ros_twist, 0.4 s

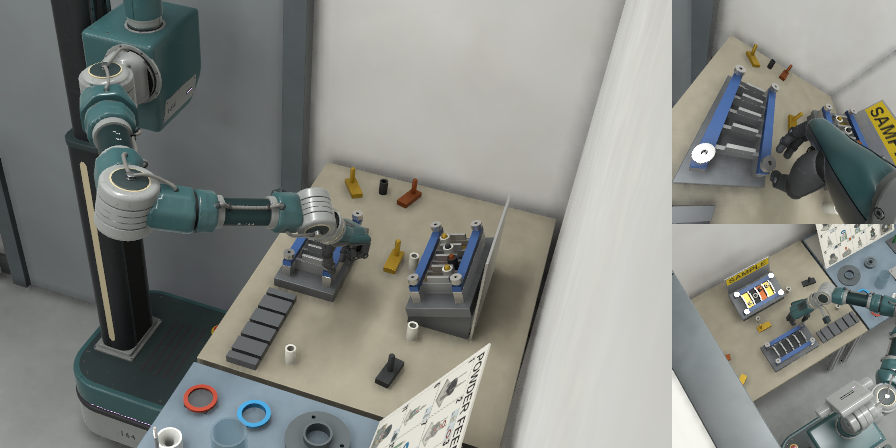R 544 -157 81, 0 0 -100, 34 94 0, 26, tips 15 26 124, 24 67 126, 6 66 125, -10 40 66, -21 39 59. Base. Camera 909 -1338 1170, -24 74 -63, 94 34 5

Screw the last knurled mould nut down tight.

twist: {linear: {x: -0.039, y: -0.022, z: -0.001}, angular: {x: 0.00, y: 0.00, z: 0.00}}
gripper: {position: 0.025}
thumb: {thumb_x: 0.003, thumb_y: 0.002, thumb_z: 0.001}
index: {index_x: 0.000, index_y: 0.000, index_z: 0.000}
middle: {middle_x: 0.000, middle_y: 0.002, middle_z: 0.001}
ring: {ring_x: 0.000, ring_y: 0.000, ring_z: 0.000}
little: {little_x: 0.000, little_y: 0.000, little_z: 0.000}
cmd_vel: {linear: {x: 0.000, y: -0.001}, angular: {z: -0.001}}
